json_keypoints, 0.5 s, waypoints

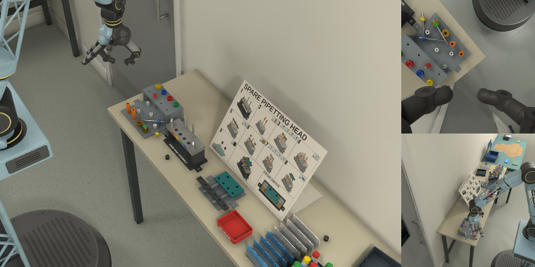R 558 125 236, 0 0 -100, -72 69 0, 35, tips 0 -35 158, 30 123 158, 0 24 160, -30 123 158. Base. Camera -86 -1351 1509, 39 57 -72, 82 -57 0
{"arm": {"points": [558.6, 125.0, 356.0, 578.1, 105.6, 236.0, 538.1, 143.7, 236.1], "thumb": [0.0, -34.6, 158.4], "index": [30.3, 123.4, 158.3], "middle": [0.0, 23.9, 160.2], "ring": [-30.3, 123.4, 158.3]}, "base": [0.0, 0.0, 0.000]}

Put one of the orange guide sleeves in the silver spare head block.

{"arm": {"points": [557.6, 108.6, 288.1, 575.1, 94.2, 168.2, 540.7, 122.4, 168.0], "thumb": [0.0, -25.7, 156.9], "middle": [0.0, 20.1, 158.6]}}
